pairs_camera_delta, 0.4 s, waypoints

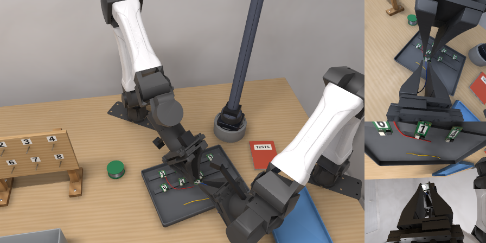R 27 141 847, 56 83 7, 69 -51 51, 17. L 52 150 810, -58 3 81, 69 -51 52, 13. Camera 795, 0 -70 -71

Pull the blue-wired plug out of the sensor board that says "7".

R: position x=+0 y=+0 z=+1 rotation rx=+0.2 ry=-0.1 rz=+0.1 grip=-10 | L: position x=-2 y=+1 z=+8 rotation rx=+0.0 ry=-1.1 rz=+0.9 grip=+1
